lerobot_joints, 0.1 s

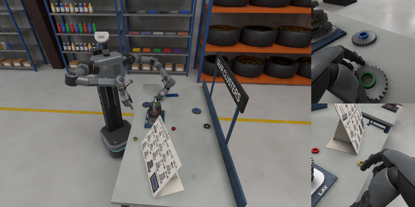R joints 86 61 -90 127 48 -76 135, 562 -48 1042, 16 33 -93, 84 -55 -5, 52, tips 16 0 124, 28 93 124, 6 44 75, -13 40 66. L joints 3 76 -17 99 116 -75 -51, 396 362 861, -40 -16 -90, -44 90 4, 63, tips 17 8 124, 28 -100 125, 6 -44 74, -13 -40 66. Torso joints 687. Base. Camera 1616 -557 1881, -66 48 -58, 59 81 0
{"right_j1.pos": 86.1, "right_j2.pos": 60.9, "right_j3.pos": -89.7, "right_j4.pos": 127.1, "right_j5.pos": 47.8, "right_j6.pos": -76.3, "right_j7.pos": 135.2, "right_grip.pos": 54, "right_thumb_x.pos": 16.4, "right_thumb_y.pos": 0.0, "right_thumb_z.pos": 123.6, "right_index_x.pos": 27.8, "right_index_y.pos": 92.6, "right_index_z.pos": 124.5, "right_middle_x.pos": 5.6, "right_middle_y.pos": 44.0, "right_middle_z.pos": 74.8, "right_ring_x.pos": -13.1, "right_ring_y.pos": 40.0, "right_ring_z.pos": 66.4, "left_j1.pos": 3.0, "left_j2.pos": 75.6, "left_j3.pos": -17.4, "left_j4.pos": 98.9, "left_j5.pos": 116.2, "left_j6.pos": -75.1, "left_j7.pos": -51.2, "left_grip.pos": 66, "left_thumb_x.pos": 17.3, "left_thumb_y.pos": 7.6, "left_thumb_z.pos": 123.5, "left_index_x.pos": 28.4, "left_index_y.pos": -99.8, "left_index_z.pos": 125.1, "left_middle_x.pos": 5.6, "left_middle_y.pos": -44.1, "left_middle_z.pos": 74.5, "left_ring_x.pos": -13.1, "left_ring_y.pos": -40.5, "left_ring_z.pos": 66.5, "t1.pos": 686.8, "forward.pos": 0.0, "left.pos": 0.0, "turn_left.pos": 0.0}

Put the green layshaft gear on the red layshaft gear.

{"right_j1.pos": 86.1, "right_j2.pos": 60.9, "right_j3.pos": -89.7, "right_j4.pos": 127.1, "right_j5.pos": 47.8, "right_j6.pos": -76.3, "right_j7.pos": 135.2, "right_grip.pos": 54, "right_thumb_x.pos": 16.3, "right_thumb_y.pos": 0.3, "right_thumb_z.pos": 123.4, "right_index_x.pos": 28.3, "right_index_y.pos": 92.7, "right_index_z.pos": 124.5, "right_middle_x.pos": 5.6, "right_middle_y.pos": 44.1, "right_middle_z.pos": 75.0, "right_ring_x.pos": -13.3, "right_ring_y.pos": 40.0, "right_ring_z.pos": 65.8, "left_j1.pos": 3.0, "left_j2.pos": 75.6, "left_j3.pos": -17.4, "left_j4.pos": 98.9, "left_j5.pos": 116.2, "left_j6.pos": -75.1, "left_j7.pos": -51.2, "left_grip.pos": 61, "left_thumb_x.pos": 17.3, "left_thumb_y.pos": 3.6, "left_thumb_z.pos": 123.5, "left_index_x.pos": 28.4, "left_index_y.pos": -95.8, "left_index_z.pos": 125.1, "left_middle_x.pos": 5.6, "left_middle_y.pos": -43.8, "left_middle_z.pos": 73.8, "left_ring_x.pos": -13.2, "left_ring_y.pos": -40.5, "left_ring_z.pos": 66.6, "t1.pos": 686.7, "forward.pos": 0.0, "left.pos": 0.0, "turn_left.pos": 0.0}
